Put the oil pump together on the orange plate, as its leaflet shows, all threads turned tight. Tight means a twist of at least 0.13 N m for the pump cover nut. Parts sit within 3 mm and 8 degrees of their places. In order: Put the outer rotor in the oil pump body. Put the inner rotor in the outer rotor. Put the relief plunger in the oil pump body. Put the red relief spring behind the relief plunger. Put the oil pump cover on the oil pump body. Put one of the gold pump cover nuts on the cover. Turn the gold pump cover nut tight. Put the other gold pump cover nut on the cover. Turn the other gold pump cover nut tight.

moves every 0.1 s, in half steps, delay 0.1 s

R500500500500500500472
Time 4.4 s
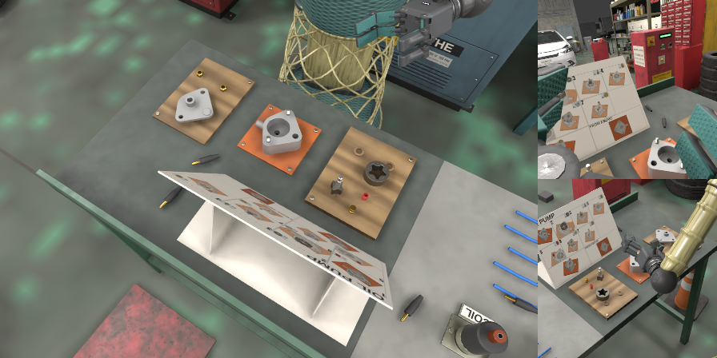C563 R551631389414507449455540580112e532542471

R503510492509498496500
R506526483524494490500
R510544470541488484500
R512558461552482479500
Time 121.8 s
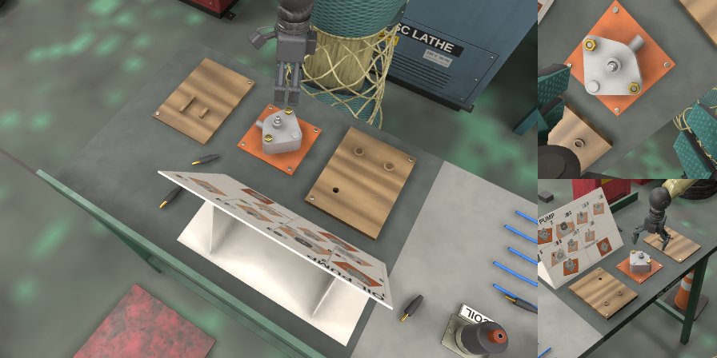C563 R511663395496599487501513599111e457545490

R490470497487468505500
R490470497487468505500
R493470499487470505500
R492470497487470505500
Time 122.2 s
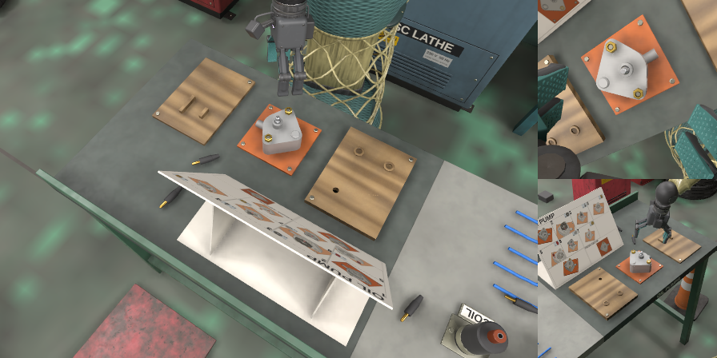C563 R509657395497597476477522595111e451545497

R492476497489474504500
R495482498491480504500
R497488499494488502500
hold
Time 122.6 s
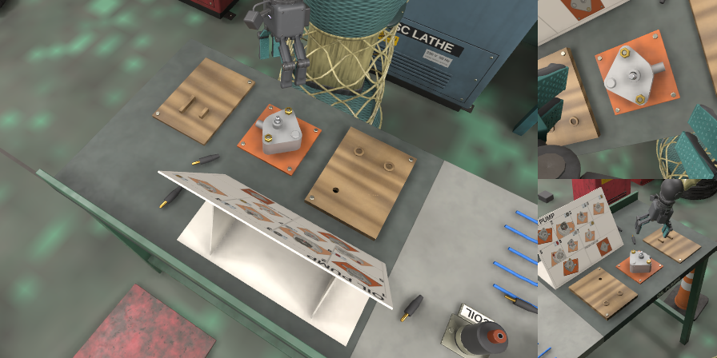C563 R507652394499595469462528588111e446546501

hold
hold
hold
hold
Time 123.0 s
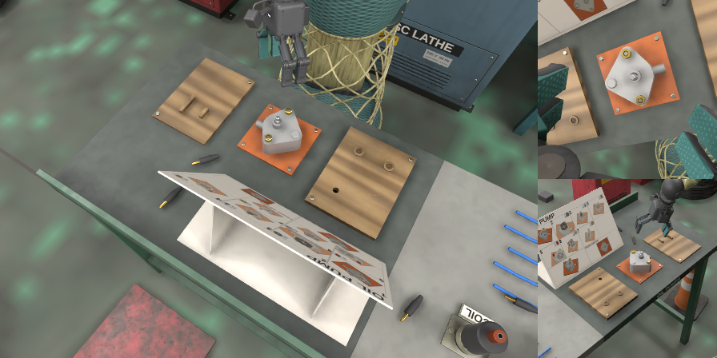C563 R507652394499595469462528588111e446547501

hold
hold
hold
hold
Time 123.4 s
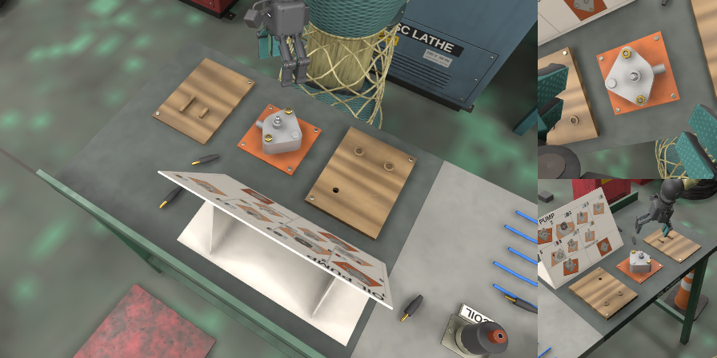C563 R507652394499595470462528588111e446547501

done
